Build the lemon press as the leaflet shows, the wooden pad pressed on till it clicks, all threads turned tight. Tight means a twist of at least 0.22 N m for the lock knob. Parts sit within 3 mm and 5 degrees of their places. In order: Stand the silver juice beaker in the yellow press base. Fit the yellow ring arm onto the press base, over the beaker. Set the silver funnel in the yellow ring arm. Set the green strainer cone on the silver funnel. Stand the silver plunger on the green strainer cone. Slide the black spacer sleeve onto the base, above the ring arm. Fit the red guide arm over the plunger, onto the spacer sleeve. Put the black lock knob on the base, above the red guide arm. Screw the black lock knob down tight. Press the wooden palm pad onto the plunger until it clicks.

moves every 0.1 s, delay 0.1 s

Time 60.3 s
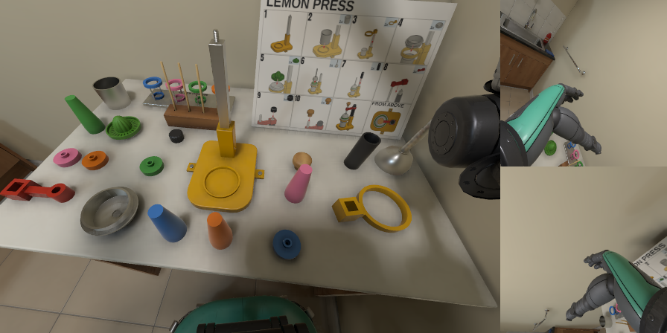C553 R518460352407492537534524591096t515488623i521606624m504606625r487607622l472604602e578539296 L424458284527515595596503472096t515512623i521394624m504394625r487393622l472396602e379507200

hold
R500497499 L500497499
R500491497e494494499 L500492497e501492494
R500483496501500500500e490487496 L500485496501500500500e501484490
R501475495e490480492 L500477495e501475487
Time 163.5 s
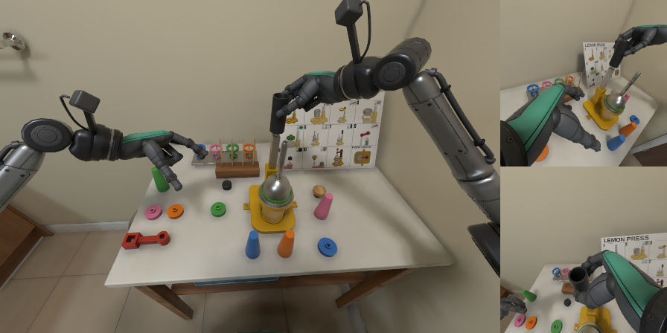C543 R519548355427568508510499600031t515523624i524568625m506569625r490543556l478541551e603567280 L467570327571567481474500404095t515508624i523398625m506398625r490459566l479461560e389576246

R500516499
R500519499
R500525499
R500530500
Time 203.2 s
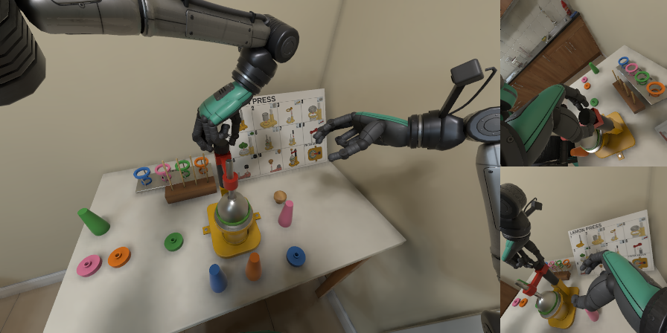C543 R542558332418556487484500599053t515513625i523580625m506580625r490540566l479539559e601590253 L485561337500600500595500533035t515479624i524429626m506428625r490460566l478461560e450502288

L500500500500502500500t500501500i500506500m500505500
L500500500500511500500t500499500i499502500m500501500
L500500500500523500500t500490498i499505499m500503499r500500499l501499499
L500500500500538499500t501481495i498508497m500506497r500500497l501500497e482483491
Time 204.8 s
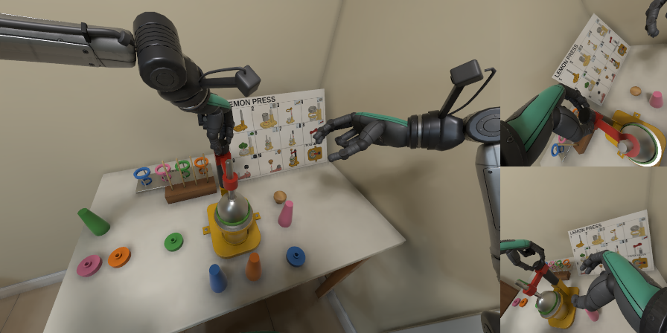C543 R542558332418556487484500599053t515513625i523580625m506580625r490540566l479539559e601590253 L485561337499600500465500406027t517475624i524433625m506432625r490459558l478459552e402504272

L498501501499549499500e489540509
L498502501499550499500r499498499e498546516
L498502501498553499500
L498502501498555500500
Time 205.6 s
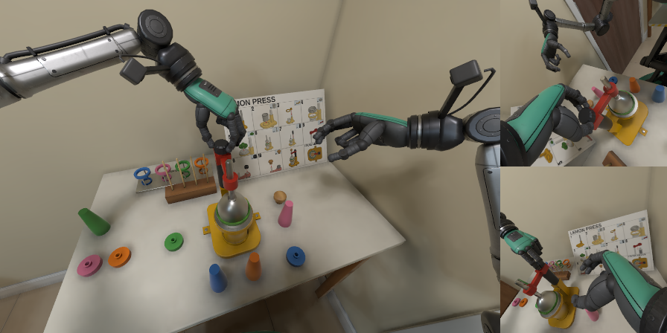C543 R542558332418556487484500599053t515513625i523580625m506580625r490540566l479539559e601590254 L485561338500600501403499526027t516475624i524433625m506432625r490457556l478458551e408527286

L500501502498541500500
L500500501499527501500
L499501501499513500500
hold
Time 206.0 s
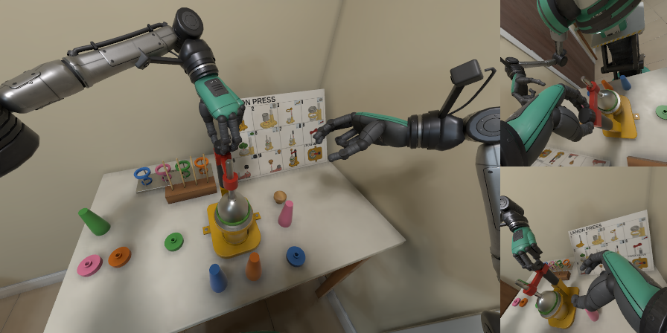C543 R542558332418556487484500599053t515513625i523580625m506580625r490540566l479539559e601590254 L485561338500600500434500575027t516475624i524433625m506432625r490457556l478458551e424527293

hold
L500500501t498485496i499510498m500508498
Lt499494499i500504499m500503499
L500500501500500501500t500501500i500499500m500499500
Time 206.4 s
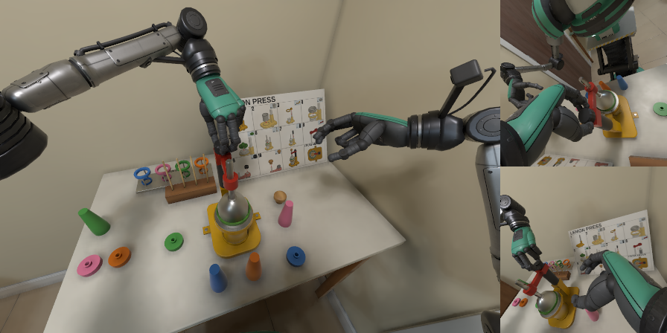C543 R542558332418556487484500599053t515513625i523580625m506580625r490540566l479539559e601590253 L485561338501600500437500578028t516475624i524433626m506432625r490457556l478458551e425527293

L500500501t500501500m500499500
Lt500502500i499498500m500499500
L500500501499497500500t500502500i499498500m500498500
L500501500499488500500t500505500i499494500m500495500r500501501l500500501
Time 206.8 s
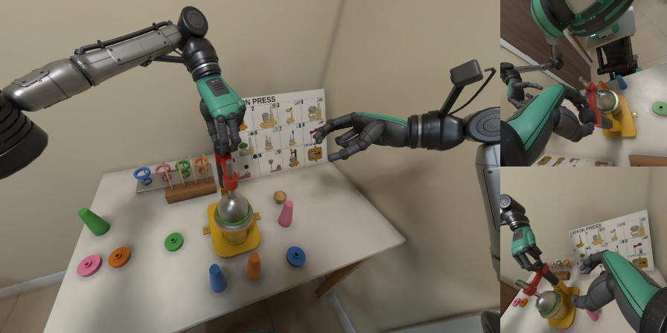C543 R542558332418556487484500599053t515513625i523580625m506580625r490540566l479539559e601590253 L485561338500600501437499578032t516477624i525430626m506430625r490457556l478458551e426526293

L499501500500477500500t499506500i499492499m500493500r500502504l501502503
L499501499500462500500i500494499m500495500r500501503l501503504e462499486
L499500499500451500500i500498500m500498500r500502506l500501504
L499500499500445500500r500500504l500500503e452493473
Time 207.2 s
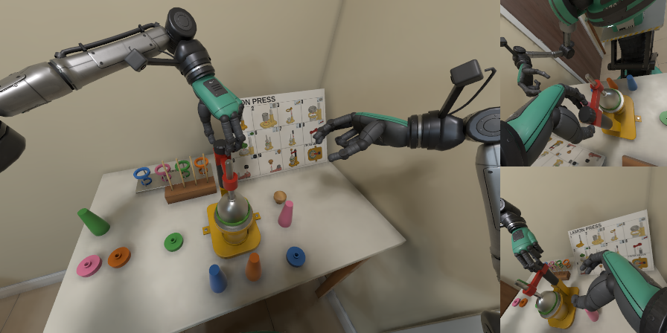C543 R542558332418556487484500599053t515513625i523580625m506580625r490540566l479539559e601590253 L485561338499600500417499556044t516482624i524422625m506423625r490458559l478460554e417527290

L499499499501443500500r500500504l500500503
L499499499501443500500i500501500r500500502e464482470
L500499499501444499500r500500502l501500502
L501499499501446499500r500500502e486470478
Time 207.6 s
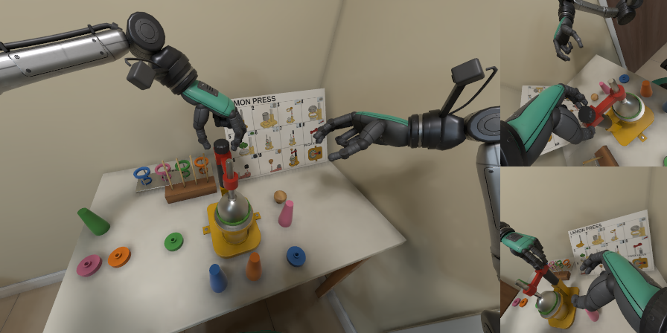C543 R542558332418556487484500599053t515513625i523580625m506580625r490540566l479539559e602590253 L484561338499600500402499481045t515483624i524423626m506423625r490459563l478460558e400522279

L501499499501447500500r500500502l501500501
L500499499501448500500
L501499499500448500500r500501501l500501501
L500499500500447500500e525472506
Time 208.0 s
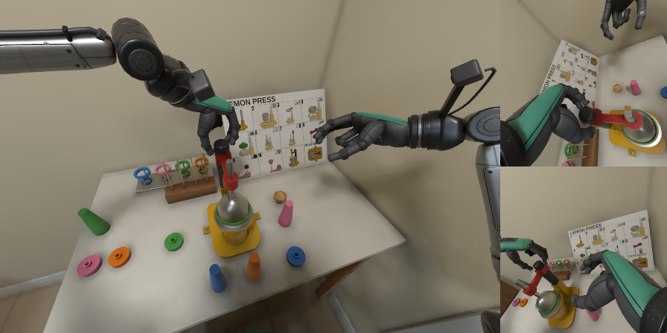C543 R542558332418556487484500599053t515513625i523580625m506580625r490540566l479539559e602590253 L484561337500600500441500419045t515483624i524423625m506423625r490459566l479461559e398511272

L500499500500445501500
L500499500501444501500e544474515
L501498501501443501500
L501499501500442501500e553485518
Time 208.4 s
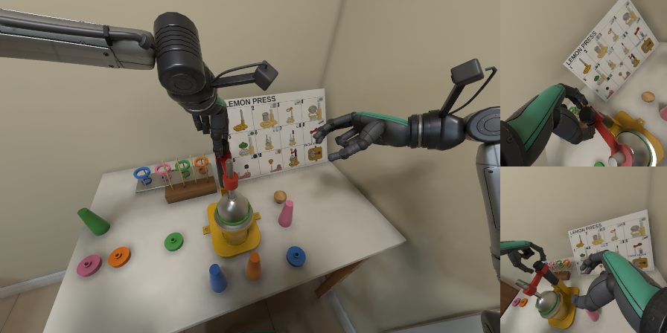C543 R542558332418556487484500599053t515513625i523580625m506580625r490540566l479539559e602590253 L485561337501600500512500401045t515483624i524423625m506423625r490460566l478461560e410500276

L501499500500442501500
L501499499500443502500
L501500499499443501500e549505515
L501500499499443501500
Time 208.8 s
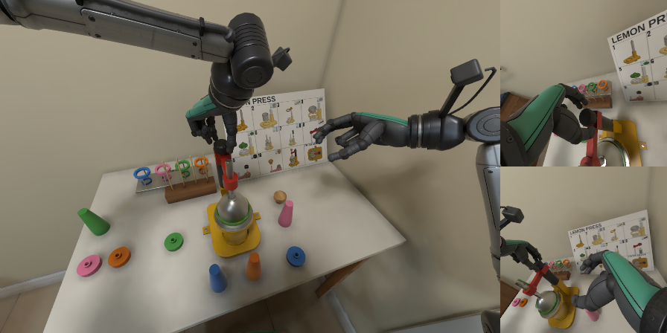C543 R542558332418556487484500599053t515513625i523580625m506580625r490540566l479539559e601590253 L485561338501600501579500439045t515483624i524423625m506423625r490460566l478461560e430497283

L500500499499443501500e541511510
L501500499499451501500e535509506
L501499500500462500500
L500499500500476500500
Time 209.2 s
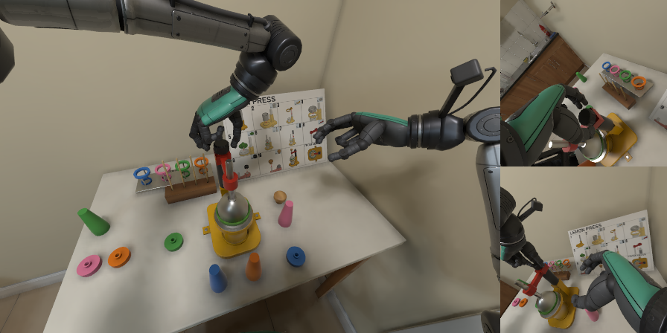C543 R542558332418556487484500599053t515513625i523580625m506580625r490540566l479539559e601590253 L485561337500600500599500512045t515483624i524423625m506423625r490460566l478461560e446500287

hold
hold
hold
Li500501500
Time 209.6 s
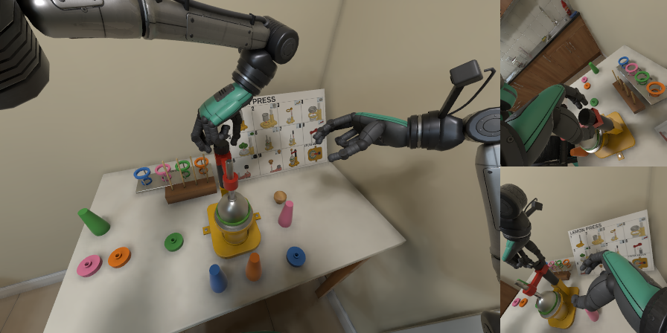C543 R542558332418556487484500599053t515513625i523580625m506580625r490540566l479539559e601590253 L485561338500600500595500533045t515483624i524423625m506423625r490460566l478461560e449503289

L501500499t500495500i500505500m500505500
L500501500i500505500
Li500505500m500505500
Lt500496500i500505500m500505500
Li500505500m500505500
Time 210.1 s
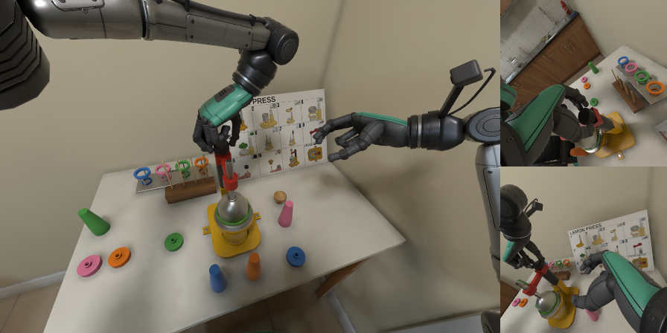C543 R542558332418556487484500599053t515513625i523580625m506580625r490540566l479539559e601590253 L485562338500600500595500532036t516479624i524428625m506428625r490460566l478461560e449503289

L500499499500501500500t499496500i500505500m500505500
L500499499500511500500t499501500i500506500m500501500e499490495
L500499499500523500500t500493499i500504499m500503499r500500499l501499499
L500499499500538500500t501484496i499507498m500507497r500500497l501500497e484480489
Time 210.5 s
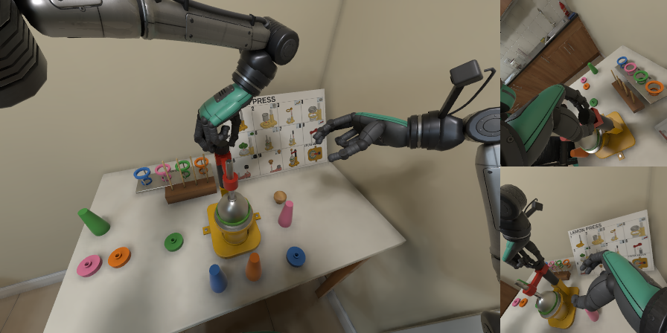C543 R542558332418556487484500599053t515513625i523580625m506580625r490540566l479539559e601590253 L485562337500600500596500527031t516478625i524432626m506431626r490460566l478461560e449502288

L500499499500549499500t501480495i499507497m500508497
L500499499500555499500t501479494i498509497m500509497r500500497l501500497
L499499499500556500500t500479494r500500497l501499497
L499499499500556500500i498510497
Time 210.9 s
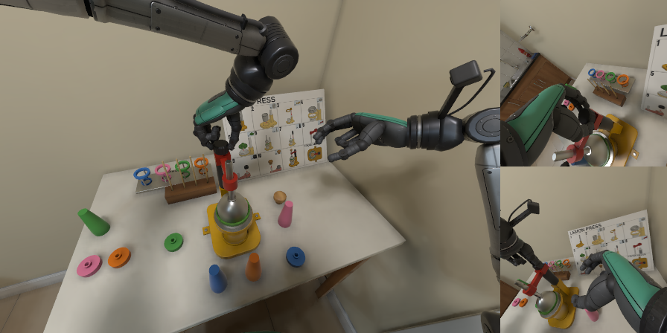C543 R542558332418556487484500599053t515513625i523580625m506580625r490540566l479539559e601590253 L485562338501600500594500466028t517476624i524433625m506432625r490460563l479461557e439495283

L499499499499557500500r500500497l500500498
L498500499499557499500r500499497l500500498e447506483
L498500499500557499500
L498500499500556499500t498480495r500499497l500499498
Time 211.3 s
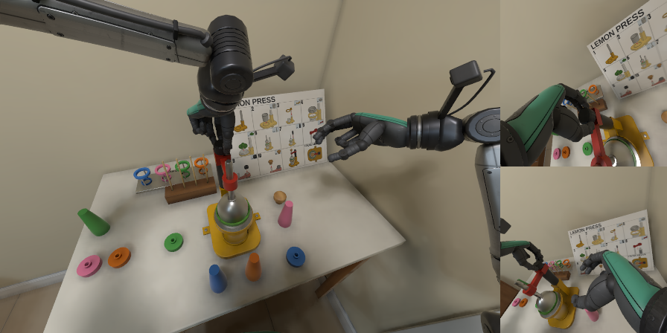C543 R542558332418556487484500599053t515513625i523580625m506580625r490540566l479539559e601590253 L485562337500600499541500409028t517476624i524433625m506432625r490460560l479460554e420495278

L498501499499556499500e454526486
L498501500499553499500
L498501500500551499500t497481494r500499499l500499499
L498501500499549499500
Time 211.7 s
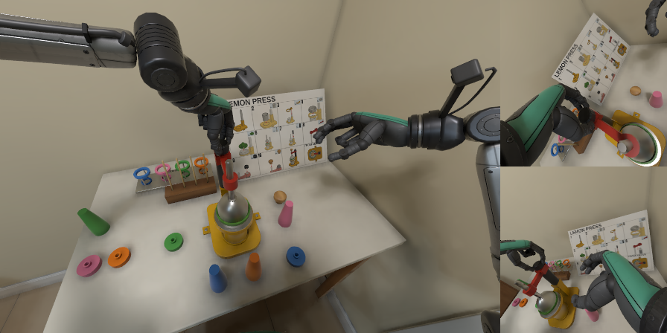C543 R542558332418556487484500599053t515513625i523580625m506580625r490540566l479539559e601590253 L485561337499600500465499406028t517475624i524432625m506432625r490459557l478460552e402503272

L498501501499549499500e488537507
L497501502499550499500m500510496r499499499
L497501502499552499500
L498501502498553499500
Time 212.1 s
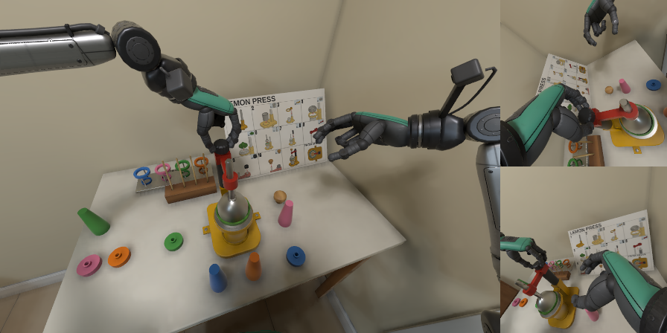C543 R542558332418556487484500599053t515513625i523580625m506580625r490540566l479539559e601590253 L485561337499600501413500450028t516475624i524432625m506432625r490458556l478459551e397517275

L498501502498555499500
L499501502499556499500e540513530
L499501502499557500500
L500500502499553500500
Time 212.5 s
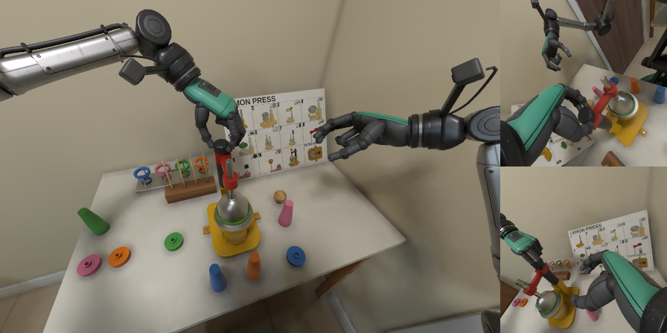C543 R542558332418556487484500599053t515513625i523580625m506580625r490540566l479539559e602590254 L485561337500600501403500524028t516475624i524432625m506432625r490458556l478459551e408525285

L500500502498543500500e544500517
L500500502499529500500
L500500501499515500500
hold
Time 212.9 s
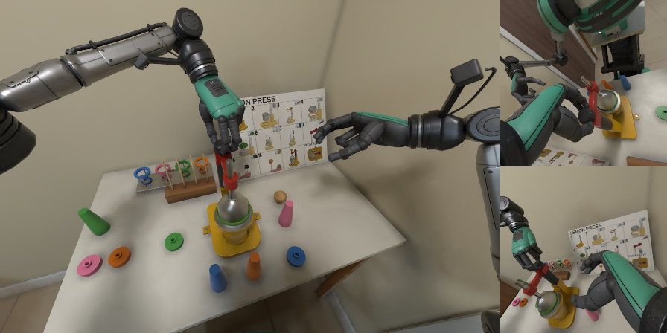C543 R542558332418556487484500599053t515513625i523580625m506580625r490540566l479539559e601590253 L485561338500600500434500575028t516475624i524432625m506432625r490458556l478459551e424526292

hold
L500499502500499501500t498484496i499509498m500508498r500499500
Lt499493499i500504499m500504499
Lt500501500i499500500m500500499r500501500
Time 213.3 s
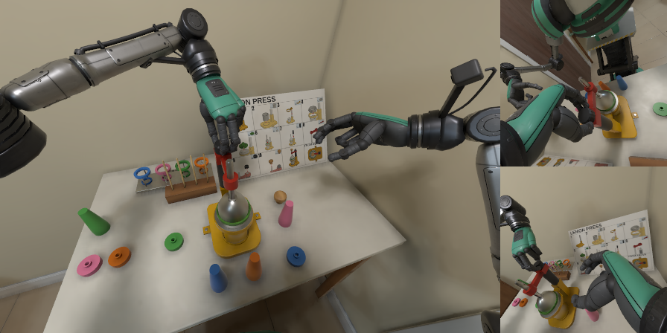C543 R542558332418556487484500599053t515513625i523580625m506580625r490540566l479539559e602590253 L485561338500600500438500578028t516475624i524432625m506431625r490458556l478459551e426526293

Lt500501500i499499500m500499500r500501500
Lt500502500i499499500m500499500
L500500501500498500500t500502500i500499500m500498500
L500500500500489500500t500505500i500496500m500496500
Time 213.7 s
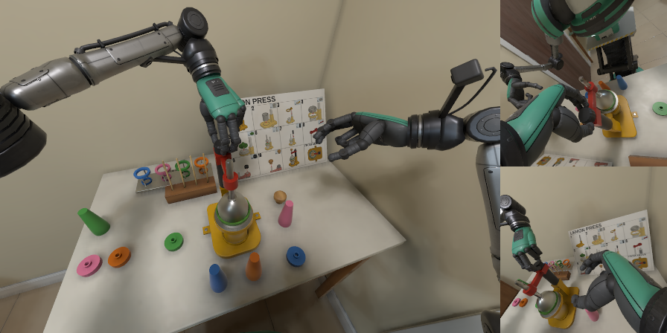C543 R542558332418556487484500599053t515513625i523580625m506580625r490540566l479539559e602590253 L485561338500600500437500578032t516477624i524429626m507429625r490458556l478459551e426526293

L499501500500477500500t499505500i500494500m500494500r500502503l500501504
L498501499500461500500t499505500r500501506l500501503e461500486
L498501499500450500500r500501505l501502506
L499500499500445500500l501501504e452492472
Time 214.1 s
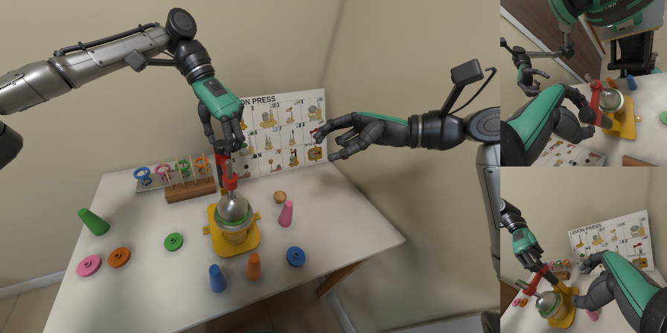C543 R542558332418556487484500599053t515513625i523580625m506580625r490540566l479539559e601590253 L485561338499600500417499556043t516482624i524424626m507424625r490460559l478460554e417526290

L500499499500444500500r500500502l500500503
L500499498501444500500r500500502l500500502
L500500498501445499500r500500502e474479474
L500499499501447499500r500500502
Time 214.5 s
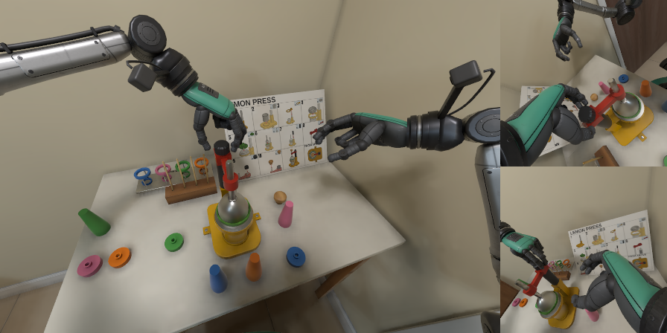C543 R542558332418556487484500599053t515513625i523580625m506580625r490540566l479539559e601590253 L484562338499600500402498482045t516483624i524423626m507423625r490460563l478460558e401522279

L500499500501450499500r500500502l501500501
L501500499500450500500r500500502e506470492
L501499499500449500500
L501499500500447501500
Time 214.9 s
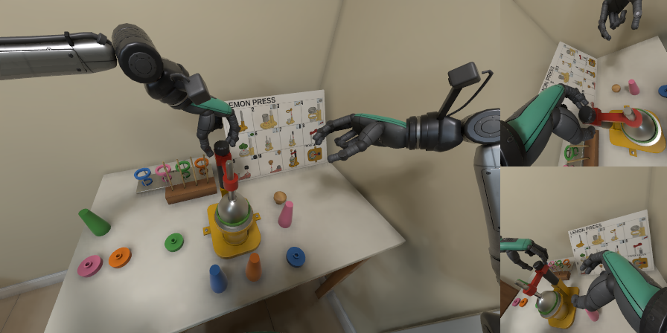C543 R542558332418556487484500599053t515513625i523580625m506580625r490540566l479539559e601590253 L484562338500600500438500422045t516483624i524423626m507423625r490460565l479461559e398512273

L501498500501446501500e533471510
L500498500501444501500
L500498500501443501500e548477516
L501499500500442501500
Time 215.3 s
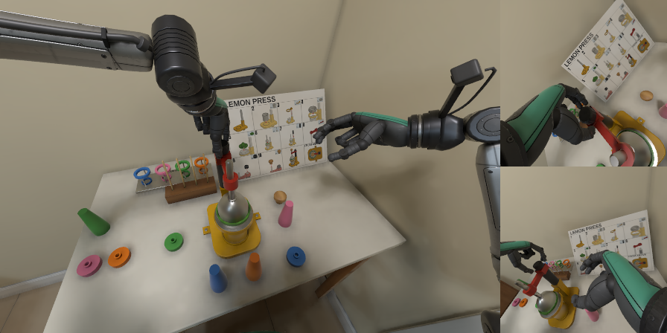C543 R542558332418556487484500599053t515513625i523580625m506580625r490540566l479539559e601590253 L484562337501600500518500402045t516483624i524423626m507423625r490460566l479461560e414498277

L501499501500443501500e553491517
L501500500500443501500
L501500500500443501500e549504515
L501500499499443501500
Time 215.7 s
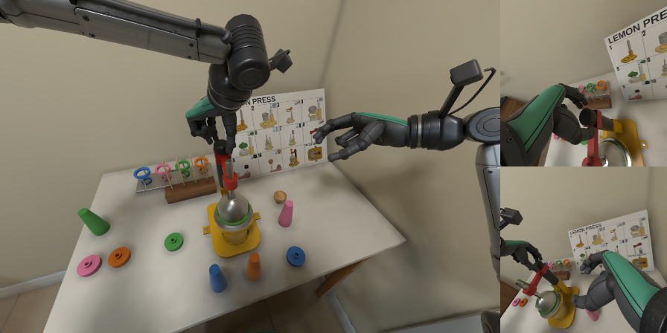C543 R542558332418556487484500599053t515513625i523580625m506580625r490540566l479539559e601590253 L485561338501600501577500436045t516483624i524423626m507423625r490460566l479461560e429496282

L501499499499443500500e541514513
L501500499499449500500e535513509
L500500500500459501500
L500500500500473501500
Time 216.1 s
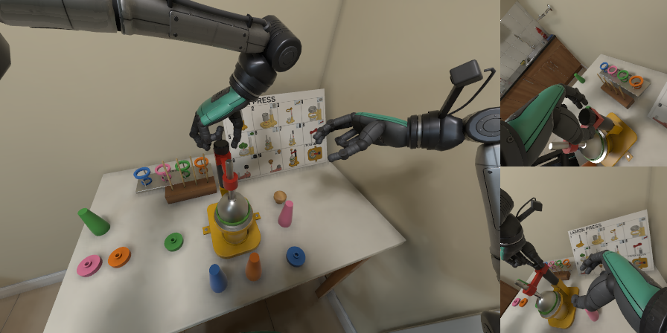C543 R542558332418556487484500599053t515513625i523580625m506580625r490540566l479539559e601590253 L485561337500600500600500509045t516483624i524423626m507423625r490460566l479461560e445500287

L500500499500487500500
hold
hold
hold
